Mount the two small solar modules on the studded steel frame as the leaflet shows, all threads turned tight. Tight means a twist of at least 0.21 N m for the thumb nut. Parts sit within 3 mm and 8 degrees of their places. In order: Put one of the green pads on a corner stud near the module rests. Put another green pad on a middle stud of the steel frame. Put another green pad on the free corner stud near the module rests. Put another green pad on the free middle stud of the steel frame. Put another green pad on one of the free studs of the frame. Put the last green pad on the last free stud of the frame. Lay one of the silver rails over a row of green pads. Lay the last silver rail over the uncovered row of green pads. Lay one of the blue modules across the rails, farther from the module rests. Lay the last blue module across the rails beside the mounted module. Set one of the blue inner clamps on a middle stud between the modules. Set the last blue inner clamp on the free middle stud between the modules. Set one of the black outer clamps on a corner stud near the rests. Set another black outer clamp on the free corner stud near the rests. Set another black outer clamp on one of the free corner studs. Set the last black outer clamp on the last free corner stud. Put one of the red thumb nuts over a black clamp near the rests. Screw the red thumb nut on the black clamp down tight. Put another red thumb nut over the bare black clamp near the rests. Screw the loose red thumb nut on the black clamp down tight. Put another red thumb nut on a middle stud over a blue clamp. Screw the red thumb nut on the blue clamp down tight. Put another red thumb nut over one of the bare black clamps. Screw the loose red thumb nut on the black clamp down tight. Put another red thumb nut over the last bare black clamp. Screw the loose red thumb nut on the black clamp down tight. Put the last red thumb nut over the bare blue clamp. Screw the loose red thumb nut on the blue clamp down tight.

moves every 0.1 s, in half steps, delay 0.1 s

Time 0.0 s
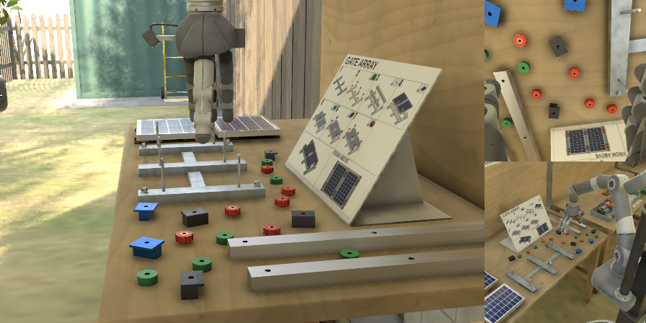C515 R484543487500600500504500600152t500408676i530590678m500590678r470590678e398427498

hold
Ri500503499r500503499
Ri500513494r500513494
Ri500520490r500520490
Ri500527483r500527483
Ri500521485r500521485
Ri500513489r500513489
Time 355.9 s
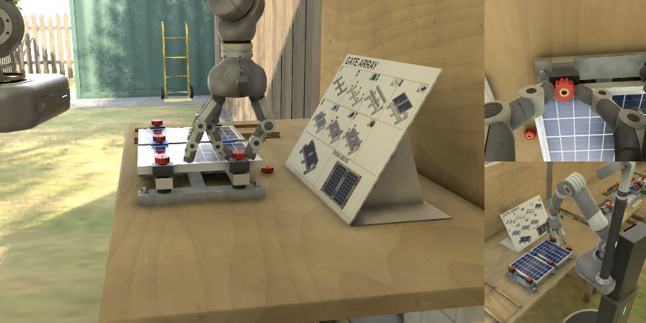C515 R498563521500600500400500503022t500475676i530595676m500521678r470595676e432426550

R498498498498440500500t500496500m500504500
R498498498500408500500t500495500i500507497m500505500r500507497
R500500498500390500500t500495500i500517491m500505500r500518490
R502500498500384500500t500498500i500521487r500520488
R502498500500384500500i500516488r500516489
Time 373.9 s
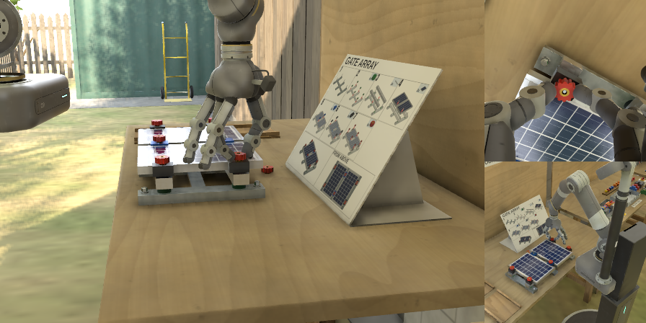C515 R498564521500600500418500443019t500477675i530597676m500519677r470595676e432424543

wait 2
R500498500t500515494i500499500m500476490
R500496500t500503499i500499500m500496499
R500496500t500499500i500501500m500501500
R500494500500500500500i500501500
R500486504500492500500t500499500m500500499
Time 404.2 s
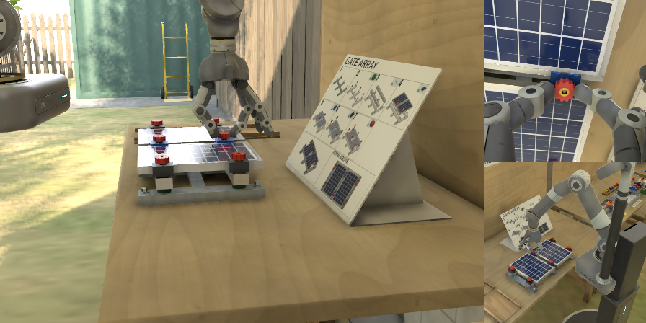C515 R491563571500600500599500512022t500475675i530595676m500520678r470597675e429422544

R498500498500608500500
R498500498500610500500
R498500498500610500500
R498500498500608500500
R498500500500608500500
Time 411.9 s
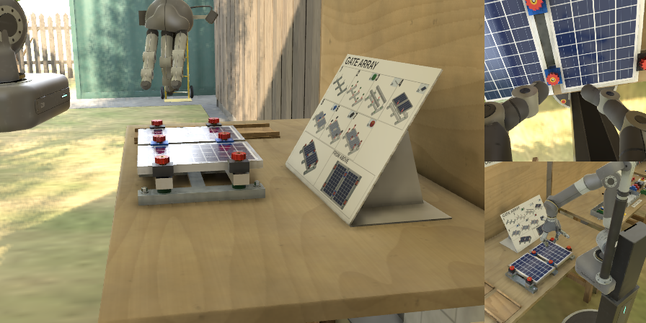C515 R463535559500600500492500400039t500467676i530624657m500530678r470623659e390407527

R500500498
hold
hold
hold
hold
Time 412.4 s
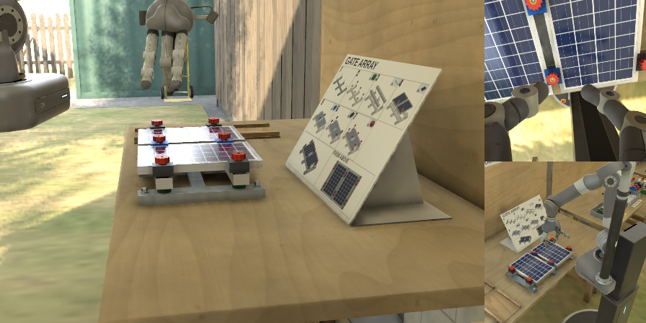C515 R463535559500600499492499400039t500467676i530624657m500530678r470623658e390407527

hold
hold
hold
hold
hold
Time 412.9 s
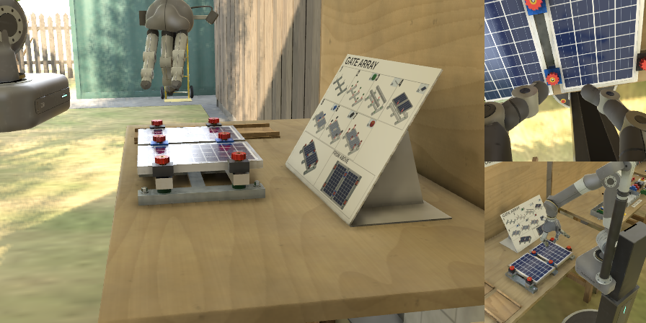C515 R463535559500600499492499400039t500467676i530624657m500530678r470623658e390407527

done
